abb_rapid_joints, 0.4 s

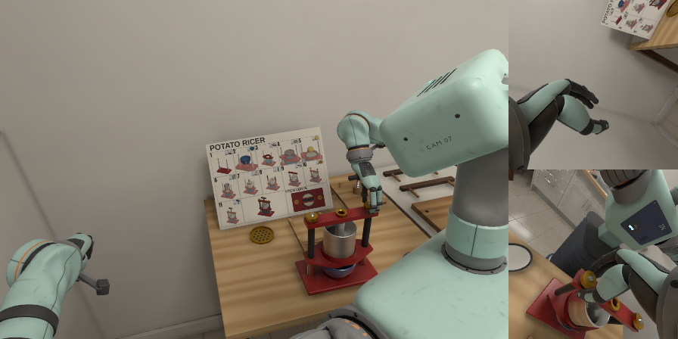R joints 65 65 -44 110 -103 134 42, 353 -212 225, 0 0 -100, -90 43 0, 34, tips 13 16 105, 18 63 105, 3 63 105. L joints 14 93 0 106 94 -47 5, 522 443 271, 40 17 -90, -84 47 -28, 34, tips 12 -16 104, 18 -63 105, 4 -63 105. Torso joints 259. Base. Camera -83 376 745, 75 -44 -50, -54 -84 -7
T_ROB_R: MoveAbsJ [65.4,65.2,-43.5,110.3,-103.2,133.6,42.3], vmax, fine, tool0;
T_ROB_R: g_MoveTo 33.7;
T_ROB_R: Set_thumb [13.4,16.5,104.6];
T_ROB_R: Set_index [18.2,62.6,105.4];
T_ROB_R: Set_middle [3.5,63.0,105.3];
T_ROB_L: MoveAbsJ [14.1,92.8,0.2,106.0,93.8,-47.4,4.7], vmax, fine, tool0;
T_ROB_L: g_MoveTo 34.1;
T_ROB_L: Set_thumb [12.4,-15.9,104.4];
T_ROB_L: Set_index [18.1,-62.6,105.3];
T_ROB_L: Set_middle [3.6,-62.6,104.9];
Set_torso [259.4];
Set_base [0.0,0.0,0.0];

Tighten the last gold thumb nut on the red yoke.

T_ROB_R: MoveAbsJ [64.9,65.3,-42.8,111.3,-102.8,133.2,43.5], vmax, fine, tool0;
T_ROB_R: g_MoveTo 33.9;
T_ROB_R: Set_thumb [13.3,16.3,104.6];
T_ROB_R: Set_index [17.7,62.2,105.7];
T_ROB_R: Set_middle [3.0,62.4,105.5];
T_ROB_L: MoveAbsJ [13.9,92.9,0.3,106.0,93.9,-47.3,4.6], vmax, fine, tool0;
T_ROB_L: Set_thumb [12.5,-16.0,104.5];
T_ROB_L: Set_index [18.1,-62.7,105.3];
T_ROB_L: Set_middle [3.6,-62.4,104.9];
Set_base [0.1,0.0,0.0];
